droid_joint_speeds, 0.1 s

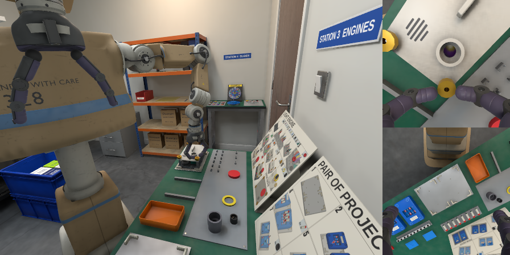R joints 134 -10 -91 85 -84 43 98, 284 10 1228, 0 0 -100, 0 100 0, 126, tips 0 -74 146, 0 74 147. L joints -3 94 -61 125 -29 -27 2, 101 469 848, -1 1 -100, 25 97 0, 21, tips 0 19 130, 0 -18 130. Torso joints 606. Base. Camera 674 -28 1287, -72 60 -34, 66 75 -7

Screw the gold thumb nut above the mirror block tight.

[0.00, 0.00, 0.00, 0.00, 0.00, 0.00, 0.00, 0.00, 0.000, 0.000, 0.000, 0.000, 0.000, 0.000, -0.04, 0.04, -0.09, -0.02, 0.24, 0.03, 1.39, 0.79, 0.000, -0.009, -0.015, 0.000, 0.000, 0.000, 0.000, 0.000, 0.000, 0.00]
